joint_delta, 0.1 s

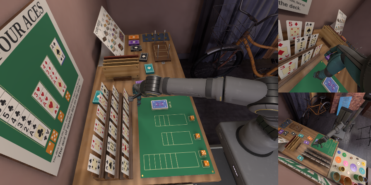R joints -13 35 -37 81 -10 44 70, 580 -194 963, 16 5 -99, 25 -97 -1, 42, tips 13 2 104, 13 78 106, 5 36 62. Torso joints 494. Base. Camera 560 235 1524, 1 -64 -77, -100 4 -4

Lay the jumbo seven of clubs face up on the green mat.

R677437610554609333299496t500501500i500499500m500500500 B500500500
